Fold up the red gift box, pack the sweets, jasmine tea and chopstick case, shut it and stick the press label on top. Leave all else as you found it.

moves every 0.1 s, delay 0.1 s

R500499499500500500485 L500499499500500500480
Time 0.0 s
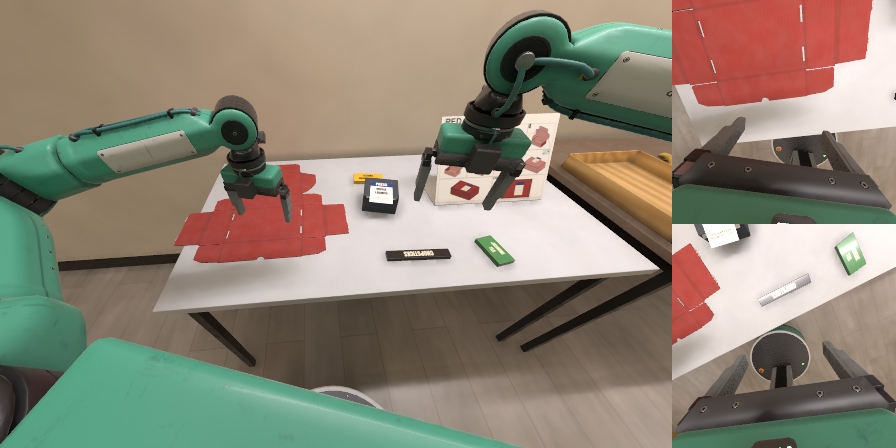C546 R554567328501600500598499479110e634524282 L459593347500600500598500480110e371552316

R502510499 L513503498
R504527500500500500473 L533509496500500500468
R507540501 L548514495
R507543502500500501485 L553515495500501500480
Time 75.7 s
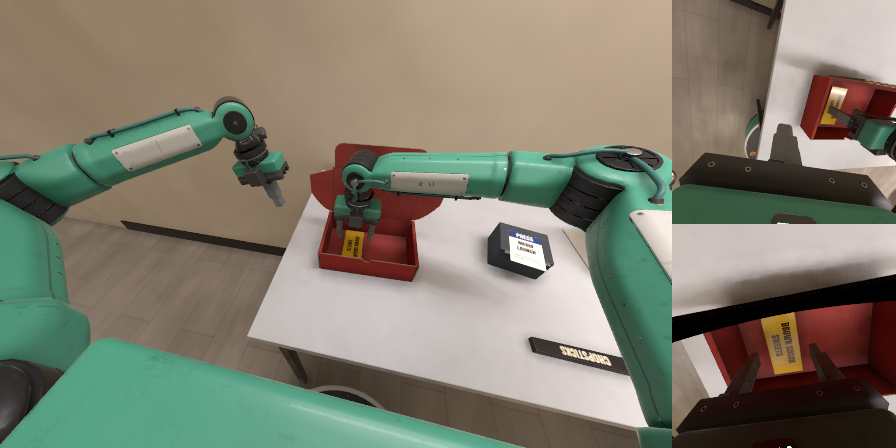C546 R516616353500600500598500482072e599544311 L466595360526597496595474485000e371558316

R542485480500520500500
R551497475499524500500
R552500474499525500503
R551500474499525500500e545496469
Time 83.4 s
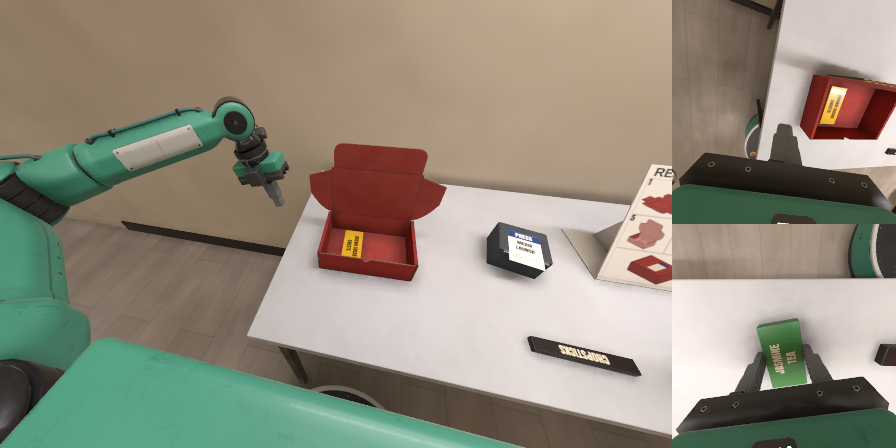C546 R689634268500600500400500503054e655566182 L465595360525597496596474485000e371558317

hold
R499476499e499506499
R498454499
R496442501501498499500
R490446504500495500500
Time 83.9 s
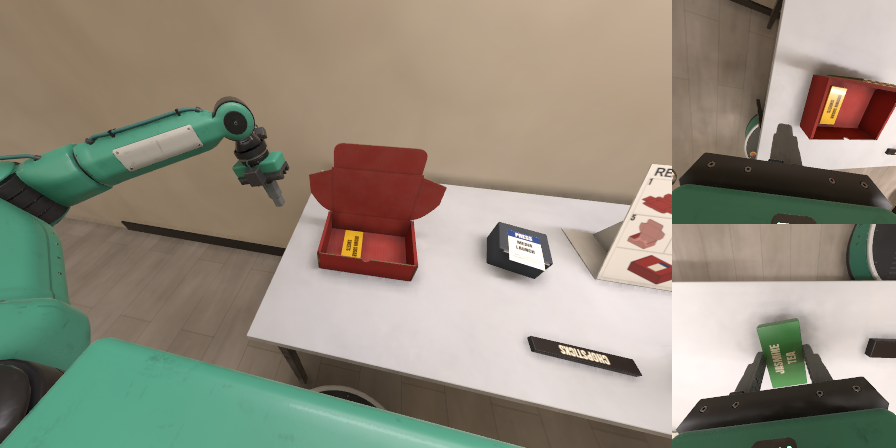C546 R688623268500600500400500503054e655568181 L465595360525597496596474485000e371558317

R475461512500487500500
R460477521500478500500e505498512
R451488525500473500500
R450491526500472500500
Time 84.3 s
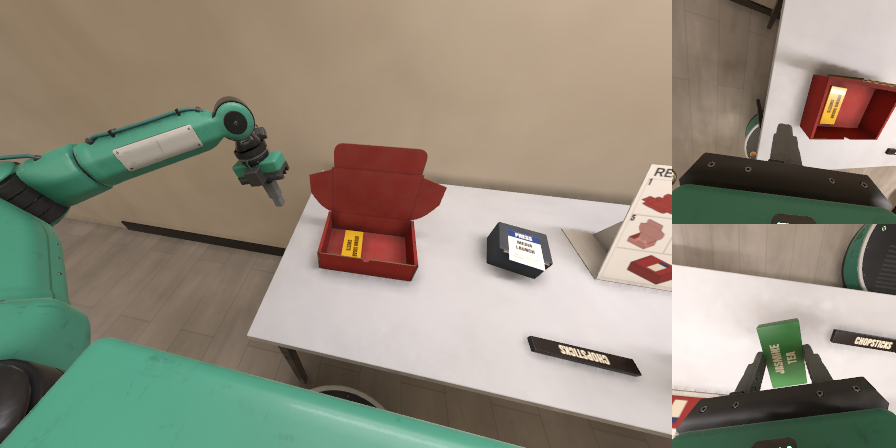C545 R679609273500600500401500485054e656567183 L465595360525597496596474485000e371558317

R450493525500472500500
R449493526500472500500
R449493526500472500500
R449493526500472501500
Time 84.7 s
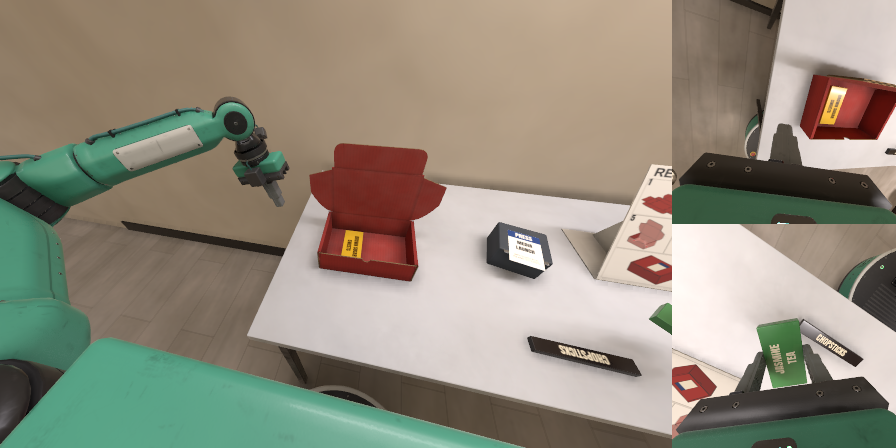C546 R656606285501600500418501443054e660562194 L465595360525597496596474485000e371558317

R450492525500473501500
R450492526500473500500
R450492526500472500500
R450493526500472501500e503481545
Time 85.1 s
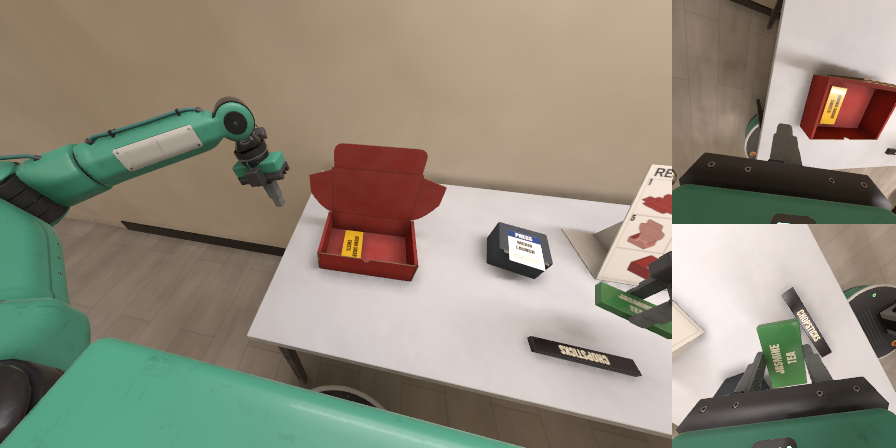C546 R638603295500600500442500419054e662557205 L465595360525597496596474485000e371558317

R450494525501472501500e500479547
R450495525501472500500
R450497525500472500500
R450499526500473501500
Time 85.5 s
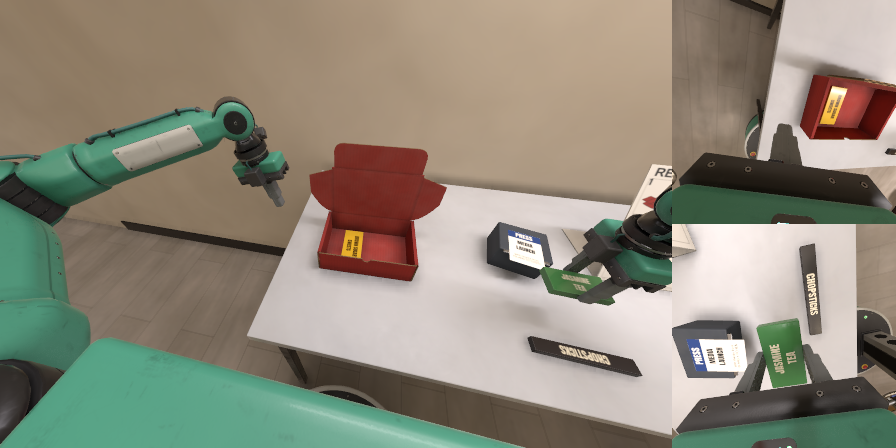C546 R615601307501600500484500401054e662547230 L465595360525597496596474485000e371558317

R450501526501473501500
R450503525501472500500e485486555
R450504526501472500500e481486556
R451505526500472500500e478491556
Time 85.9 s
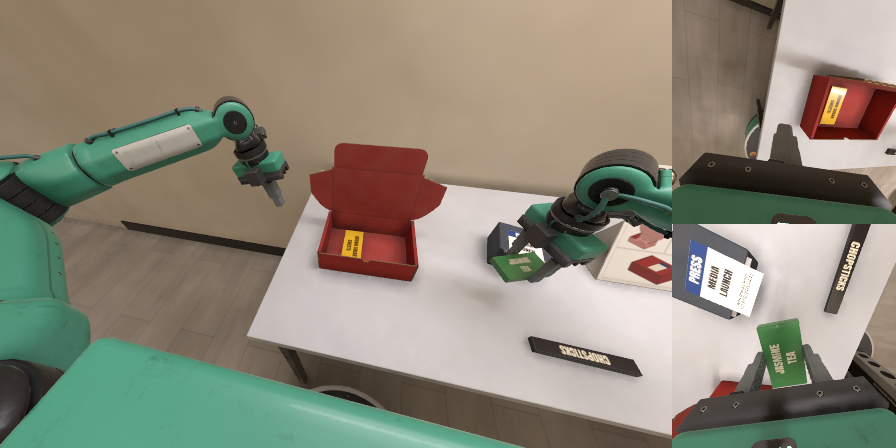C546 R597602317500600500519500402054e658543247 L465595360525597496596474485000e371558317

R451506525500473501500e475495554
R450506525500473501500e473497552
R451505525501472501500e468498551
R451505526501472500500e466499549
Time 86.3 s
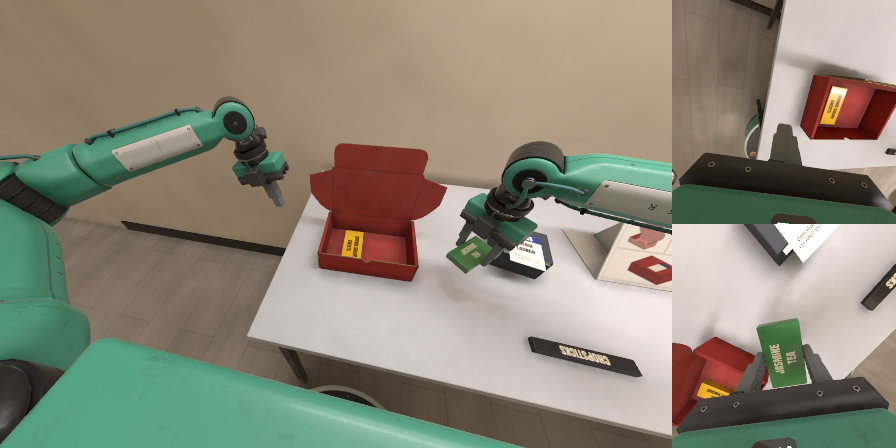C546 R577605328500600499556499417054e648540269 L465595360525597496596474485000e371558316

R451505526501472500500e464500546
R451505525501473501500
R451506525500473501500
R452506525501473500500
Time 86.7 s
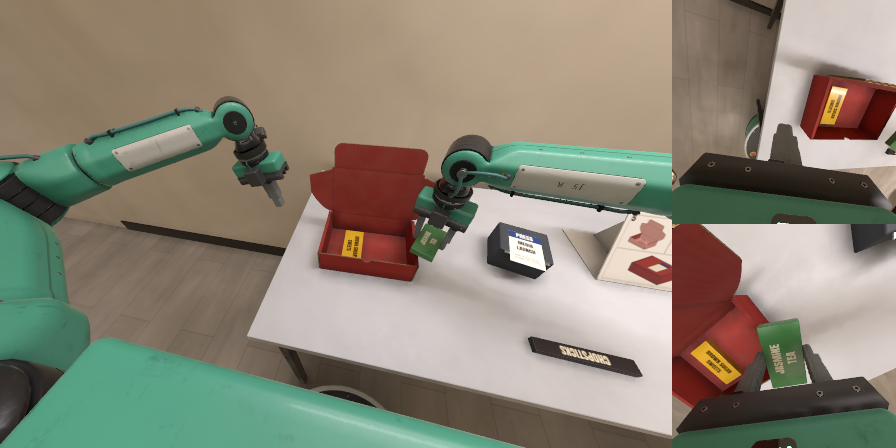C546 R556607339500600500584500446054e634540288 L465595360526597496596474485000e371558316

R455512523501475500500
R463516519501479500500
R478513511500487501500e478508516
R493504504501495501500
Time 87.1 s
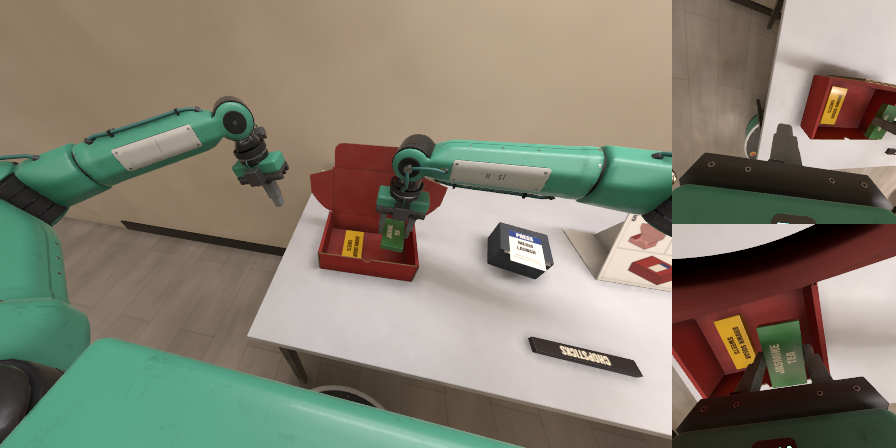C546 R536613349501600500598499482054e616544303 L465595360526597496595474485000e371558316

hold
R502499498
hold
hold
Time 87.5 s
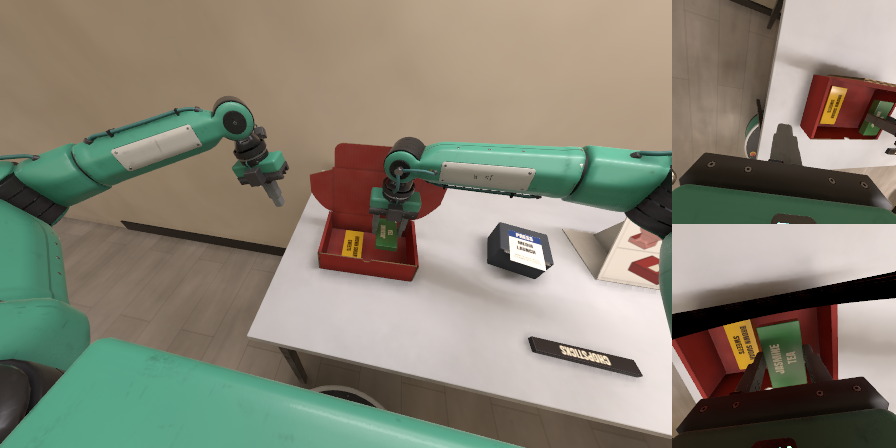C546 R536613350500600500599500483054e615544303 L465595360526597496595474485000e371558316

R502500498
hold
hold
hold
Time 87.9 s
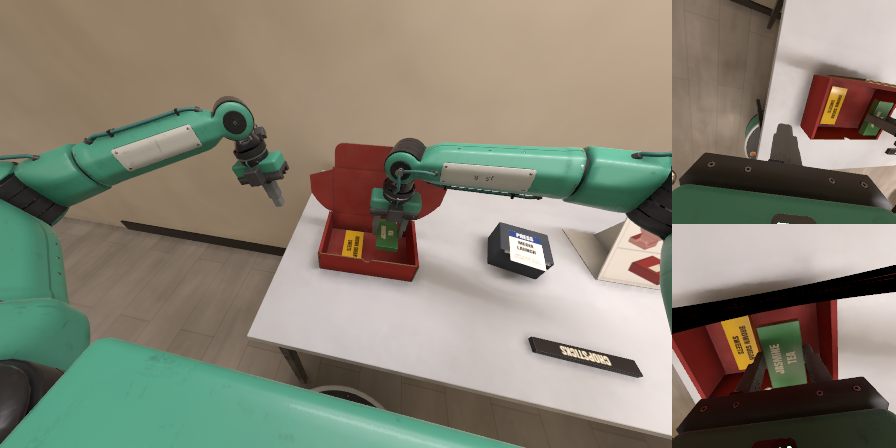C546 R536614349500600500599500483054e616544303 L465595360526597496595474485000e371558316

R500516499
R499533499
R499543499
R500539499500500500500
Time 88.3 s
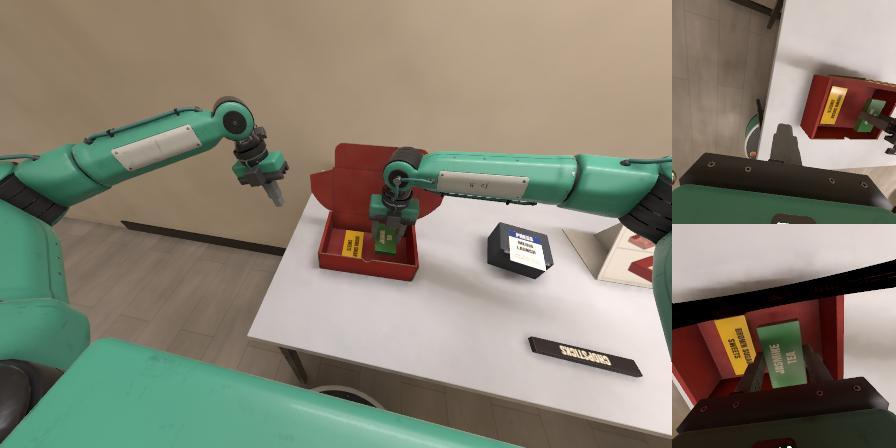C546 R536623349500600500599500483054e615550304 L465595360526597496595474485000e371558316

R500528499
R500515499
R501506499
R501501499500500500517
